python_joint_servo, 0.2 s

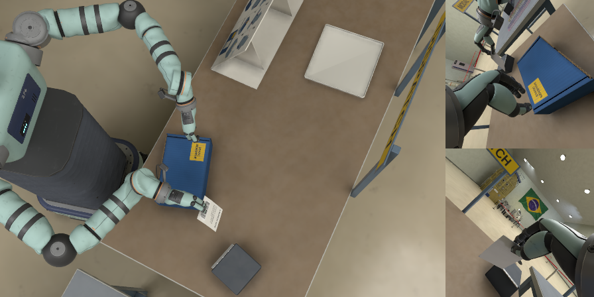R joints 75 47 -72 94 27 -85 119, 677 -165 979, 60 -12 -79, 77 -16 61, 0, tips 13 35 103, 18 43 105, 3 46 104. L joints 77 46 -63 82 106 -63 -12, 592 80 939, 16 5 -98, -28 96 1, 22, tips 13 -22 104, 18 -57 105, 3 -56 105. Torso joints 239. Base. Camera 879 -392 2422, -12 28 -95, 98 21 -6
right.servo_j([1.304, 0.827, -1.261, 1.644, 0.470, -1.486, 2.071])
right.gripper.move(0.000)
right.move_thumb(0.013, 0.035, 0.103)
right.move_index(0.018, 0.043, 0.105)
right.move_middle(0.003, 0.046, 0.104)
left.servo_j([1.345, 0.806, -1.098, 1.436, 1.842, -1.093, -0.217])
left.gripper.move(0.022)
left.move_thumb(0.013, -0.022, 0.104)
left.move_index(0.018, -0.057, 0.105)
left.move_middle(0.003, -0.056, 0.105)
torso.move(0.239)
base.move(0.000, 0.000, 0.000)

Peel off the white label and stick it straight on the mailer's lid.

right.servo_j([1.274, 0.812, -1.270, 1.783, 0.425, -1.545, 2.101])
right.move_thumb(0.013, 0.040, 0.101)
right.move_index(0.018, 0.039, 0.103)
right.move_middle(0.003, 0.045, 0.103)
left.servo_j([1.341, 0.804, -1.098, 1.433, 1.841, -1.090, -0.221])
left.move_middle(0.003, -0.057, 0.105)
torso.move(0.240)
